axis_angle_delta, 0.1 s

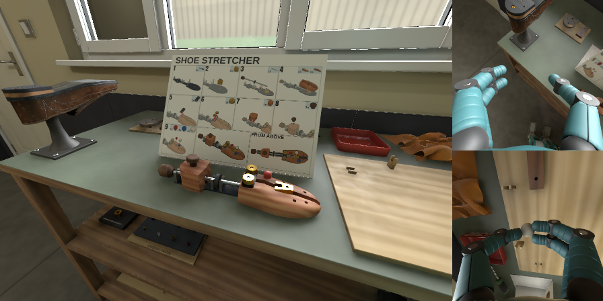R 436 -534 98, 16 -12 -98, -86 47 -20, 13, tips 0 -17 130, 12 14 131, -12 13 131. L 507 349 259, 60 16 -79, 26 -97 0, 69, tips 0 44 145, 12 -43 147, -12 -43 147. Base. Head -7 28. Camera 198 -11 254, 88 -11 -46, -12 -99 0

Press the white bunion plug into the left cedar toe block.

right position: 1.9 4.0 0.5; rotation: -0.46 -0.67 0.58 11.2; gripper: 0.0; thumb: 0.0 0.6 -0.3; index: 0.0 -0.6 -0.3; middle: 0.0 -0.4 -0.2
left position: 0.0 0.0 0.0; gripper: 7.0; thumb: 0.0 0.0 0.0; index: 0.0 0.0 0.0; middle: 0.0 0.0 0.0
base: 0.0 0.0 0.0
head: 0.1 0.0
